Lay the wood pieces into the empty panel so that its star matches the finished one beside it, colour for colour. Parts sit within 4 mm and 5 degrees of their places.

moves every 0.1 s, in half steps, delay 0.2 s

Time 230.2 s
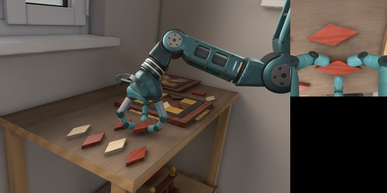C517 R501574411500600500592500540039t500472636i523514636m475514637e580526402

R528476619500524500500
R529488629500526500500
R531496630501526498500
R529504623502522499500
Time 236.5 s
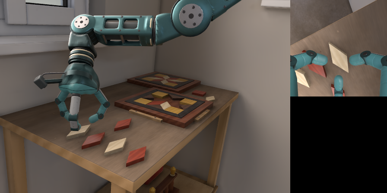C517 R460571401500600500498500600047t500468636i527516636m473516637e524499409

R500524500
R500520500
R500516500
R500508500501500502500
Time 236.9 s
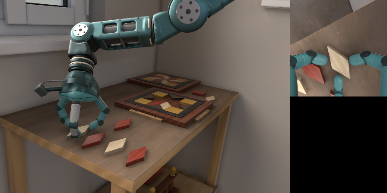C517 R461576401501600500498500600047t500468636i527516636m473516637e522497410

hold
hold
hold
Rt500502500i498499500m502499500
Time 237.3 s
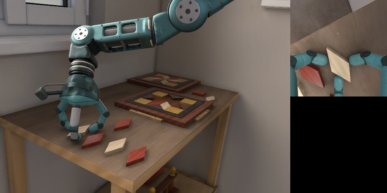C517 R460578401499600500498500600047t500468636i527516636m473516636e522497409

Rt500508500i493496500m507496500
Rt500500501i499499500m501499500
Rt500502500i497498499m503498499
Rt500500499
Rt500503499i497498499m503498499
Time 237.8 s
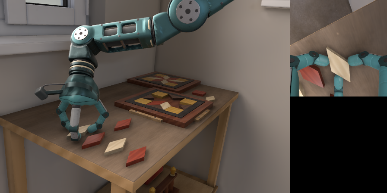C517 R460578401500600500498500600040t500472637i525514637m476514637e522497409

hold
hold
hold
R500496500
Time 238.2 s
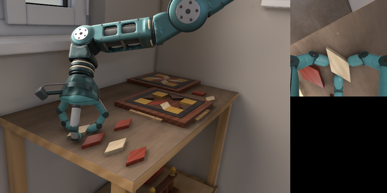C517 R460578401500600500498500600039t500472636i525514636m476514636e522497409

R500490500
R501480502
R506472508500502500500
R522468531500514500500
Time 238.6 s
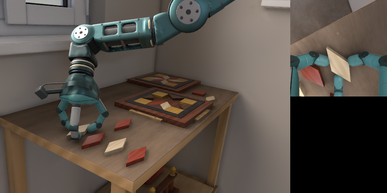C517 R460577401500600500498500600039t500472636i525514637m476514636e522497409

R545466559498528499500
R567470586498542499500
R579478602500550500500
R585486610501556498500
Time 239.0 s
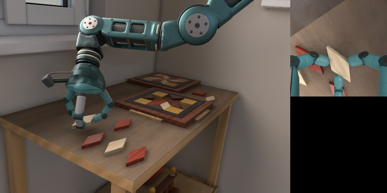C517 R465571407499600500507500600039t500472636i525514637m477513636e531505411

R586490613501558498500
R584494612501560498500
R583498610501562498500
R583502610501562498500
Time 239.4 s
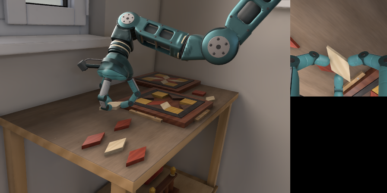C517 R481567429500600500544500590039t500472636i525514637m477513636e549516417

R585504610502562499500
R579508606502560499500
R572512596502556501500
R554516572502542501500
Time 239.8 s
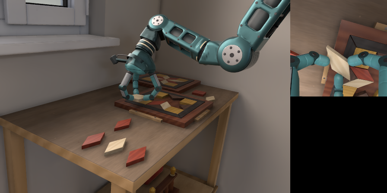C517 R498567452500600500578500562038t500472636i524514636m477513636e562520421

R533516543502526499500
R513512518501512498500
hold
hold
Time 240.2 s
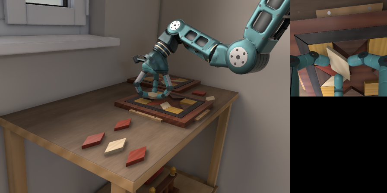C517 R510570467500600500594500535038t500472636i524514636m477513636e568521423

hold
R502500501483500501500
R504502501468500503500
R503502503474500503500
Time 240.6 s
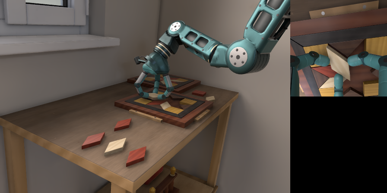C517 R510570468500600500594500534038t500472636i524514636m477513636e568521423

R499502502489500503500
R500504500
R501504498
R501504498
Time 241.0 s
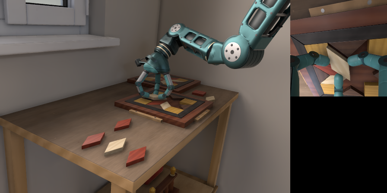C517 R511571468498599484594507533038t500472636i524514636m477513636e566519429

hold
Rt500501500i497498498m502500499
Rm502500499
Rm502500499
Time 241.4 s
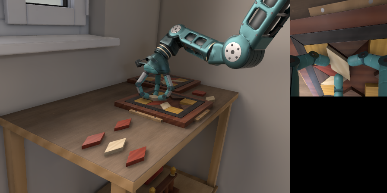C517 R511571468498599484594507533038t500472636i524514636m477513636e566519429

Rm502500500
Rt500500499m502500499
R500500500498500499500m502500499
Rm502500499
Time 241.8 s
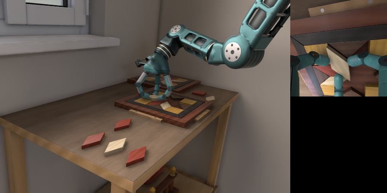C517 R511571468498599484594507533038t500472637i524514636m477513636e566519429

R500500500498498501500m502500499
Rm501501499
R500500500500500500500m501501499
Rm501501499
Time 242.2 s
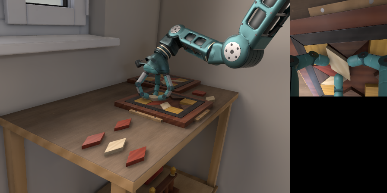C517 R511572468498599483594508533038t500471636i524514636m477513636e566519429

Rm502500500
Rt500501500i498499500m501500500
Ri499500500
Rt500499500i501500500m499500500
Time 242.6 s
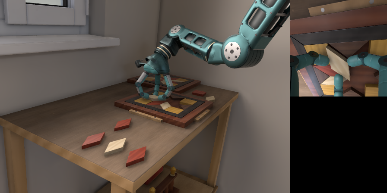C517 R511572468498599483594508533039t500471636i524514636m477513636e566519429

Rt500498500i501501500m499501500
Rt500497500i502501500m498501500
Rt500497500i503502500m497502500
Rm497502500
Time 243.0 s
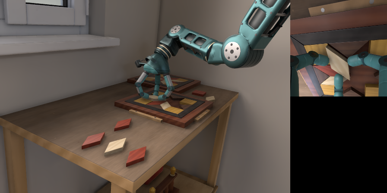C517 R511572468498599483594508533040t500471637i524514636m476514636e566519429

hold
Rm498501500
hold
hold
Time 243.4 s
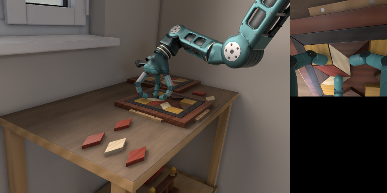C517 R511572468498599483594508533047t500468637i527516636m473516636e566519429

R500494500
R501488498
R499480496500498500500
R494478486499492502500
R476478455503478503500
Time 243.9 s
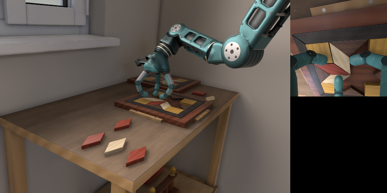C517 R511570467498599483594508533048t500468637i528516636m472516636e566519429

R460482424507464506500
R447486395508450507500
R439490380508442507500
R435494373508438507500
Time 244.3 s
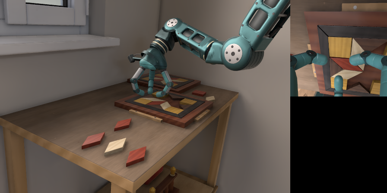C517 R505566457498599486586509550048t500468637i528516636m472516636e565520426

R434498375507438506500
R434500377507438506500
R434504375507438504500
R435506373508440502500
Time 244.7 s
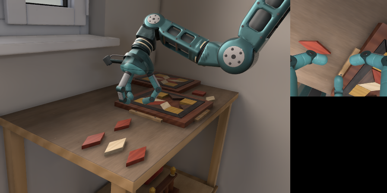C517 R492565431499600492556508583048t500468637i528516636m472516636e559520417

R436510375508442502500
R439514382506446502500
R443518394506454502500
R461520426504468501500
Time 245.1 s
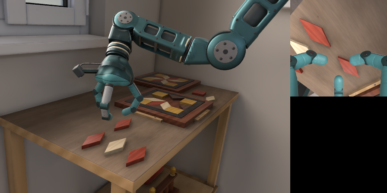C517 R479567405500600498516502599048t500468637i528516636m472516636e548517410

R479520456502482501500
R492514483499492502500
hold
hold
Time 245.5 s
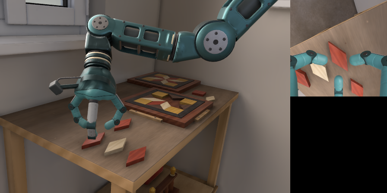C517 R472571391500600501495499600048t500468637i528516636m472516636e537511404

hold
R499510502
R499520502499500498500
R501526502
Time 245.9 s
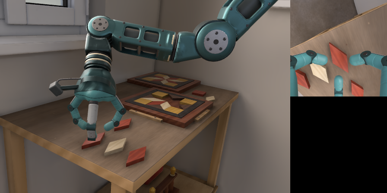C517 R472571391499600500494500600048t500468637i528516636m472516636e537511404

R500524500500500500500
R500520500
R500514500
R500508500
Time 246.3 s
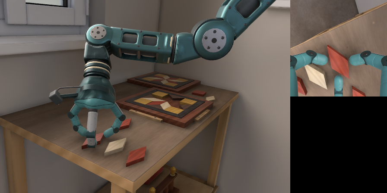C517 R472576391500600500495500600048t500468637i528516636m472516636e536511404

hold
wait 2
Rt500505500i496497500m505497500
Rt500511500i491495500m509495500
Rt500501499i498499499m502499499
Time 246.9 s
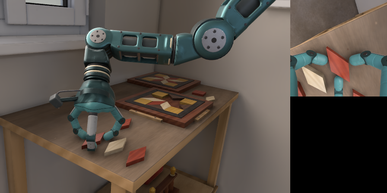C517 R472578391500600500495500600048t500468637i528516636m472516636e536510404

Rt500500499i498499499m502499499
hold
hold
hold
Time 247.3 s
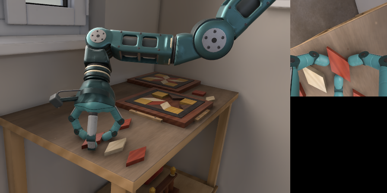C517 R472578391500600500495500600040t500471636i525514636m476514636e536510404

hold
R500498500
R500494500
R502486501
R501476502500502500500
R514468517500514500500
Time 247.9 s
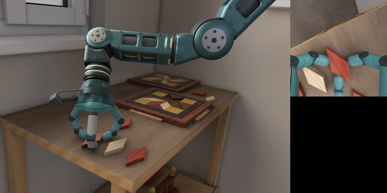C517 R472577391500600500495500600040t500471636i525514636m476514636e536510404

R536466542500532500500
R561470568500554500500
R579474588500572500500
R587482596500580500500
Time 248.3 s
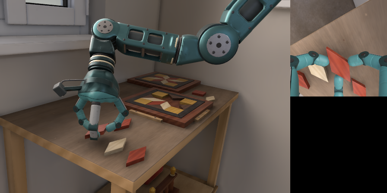C517 R475571395500600500505500600040t500471636i525514636m476514636e542514405

R586488598501584498500
R583494595501586498500
R579496594501586498500
R578498591501586498500
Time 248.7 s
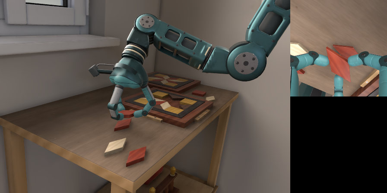C517 R491567414500600500556501583040t500471636i525514636m476514636e563523408

R578500589502584499500
R576504589502584499500
R575506586502586499500
R571508585502586499500
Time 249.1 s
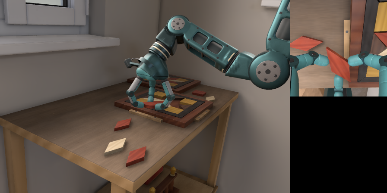C517 R508566432500600499593500536040t500471636i525514636m476514636e578526405

R570512583502582499500
R559514569502568499500
R540516549502546499500
R521514527502526499500
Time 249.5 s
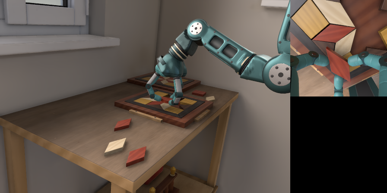C517 R522568450500600499597500477040t500471636i525514636m476514636e585527401

R509508511
hold
hold
hold
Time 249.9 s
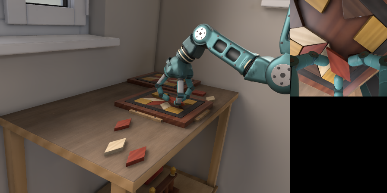C517 R528570457499600500589500455040t500471636i525514636m476514636e586527400

R500504500500502500500
R502506501502504501500
R502508501
R500508500
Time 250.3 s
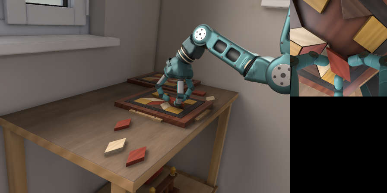C517 R528571457500600500589500455040t500471636i525514636m476514636e586527400

R500510500
R500508500
R500506500
hold
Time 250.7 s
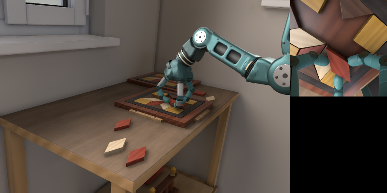C517 R528572457500600501589501454040t500471636i525514636m476514636e587527399

hold
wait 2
R500500500500498500500
hold
hold
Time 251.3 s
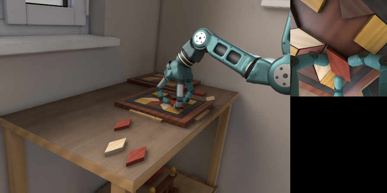C517 R528573457500600501589501454040t500471636i525514636m476514636e587527399

hold
Ri499500500m501500500
Rt500499500i501500500m499500500
Rt500498500i501501500m499501500
Rt500497500i502501500m498501500
Ri502501500m497501500
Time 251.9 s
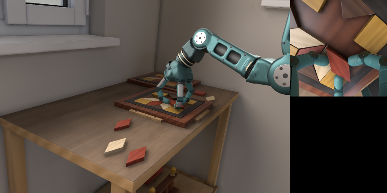C517 R528573457500600501589501455040t500471636i525514636m476514636e587527399

hold
Rt500499500m498501500
hold
hold
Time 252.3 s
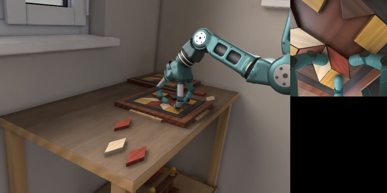C517 R528573457500600501589501455046t500469636i527516636m474515636e587527399

R500494500
R500488500
R497480497500498500500
R493478488500490500500
R479478465500468500500
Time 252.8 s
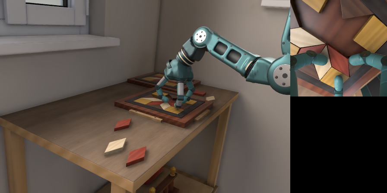C517 R528571457500600501589501455047t500468636i527516636m473516636e587527399

R464482439501446498500
R451486419499430498500
R445490411498422499500
R443494408498418499500
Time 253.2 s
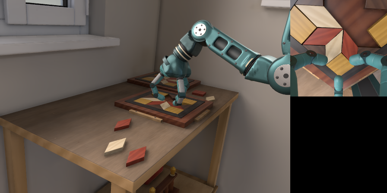C517 R523567448500600502598500480047t500468636i527516636m473516636e587527399

R444496407498416499500
R442498406498416501500
R443500404498416501500
R441502402498418499500
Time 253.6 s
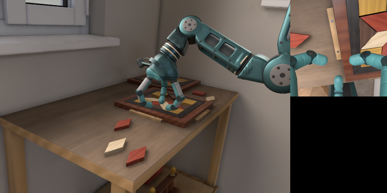C517 R512566429500600502593499538047t500468636i527516636m473516636e583527402

R439504401498418499500
R438506399498416499500
R437508396498416499500
R440512399496422499500
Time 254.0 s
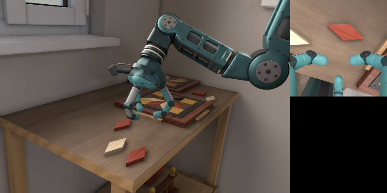C517 R500566408500600501556499583047t500468636i527516636m473516636e573525404

R445516409496432499500
R459518432498450501500
R476516460498470501500
R492510485
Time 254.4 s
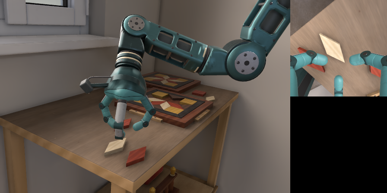C517 R488569389500600501506499600047t500468636i527516636m473516636e556521402

hold
R499502502500500500500
R500500500
R500502500
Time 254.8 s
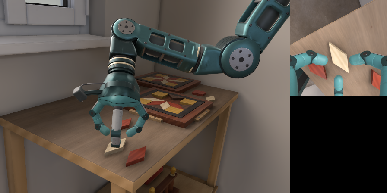C517 R486571385500600500498500600047t500468636i527516636m473516636e551519401

R500510500
R500520500
R500524500
R502524501
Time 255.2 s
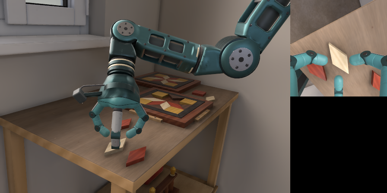C517 R486572385500600500498500600047t500468636i527516636m473516636e551519401

R501522502
R499516502
R500508500
hold
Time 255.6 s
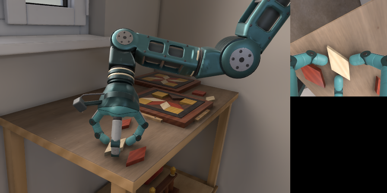C517 R486577385500600500498500600047t500468636i527516636m473516636e552519401

hold
R500500500t500502500i498499500m502499500
Rt500508500i493496500m507496500
Rt500500501i499499500m501500500
Rt500501500i497498499m503498499
